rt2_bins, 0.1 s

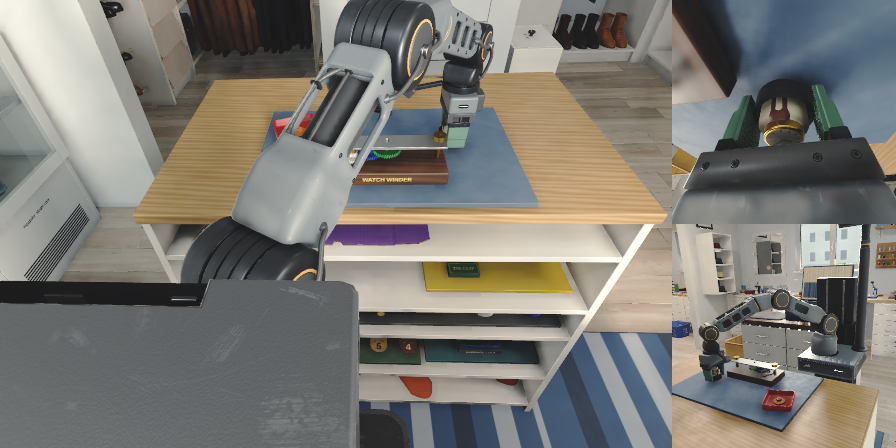R 576 -300 32, 0 0 -100, 100 2 0, 57. Base. Camera -208 -115 503, 73 7 -68, 5 -100 -5

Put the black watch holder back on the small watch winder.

0 128 128 131 128 128 128 129 128 128 128
